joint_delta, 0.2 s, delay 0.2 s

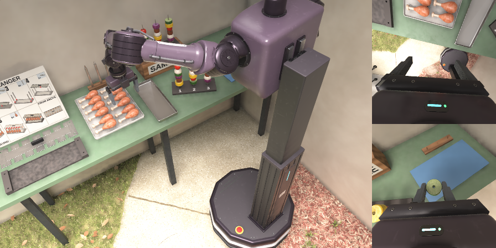R joints 17 43 -46 116 -80 -93 -15, 432 -244 179, 57 -42 -71, -59 -81 0, 39. L joints -39 122 17 100 -60 20 121, 451 430 293, 0 0 -100, 0 -100 0, 110. Torso joints 947. Base. Camera -533 803 1245, 54 -37 -76, -63 -77 -7

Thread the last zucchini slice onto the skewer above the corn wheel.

R455376541540628394257491 L500501500499500501499500 T499 B500500500
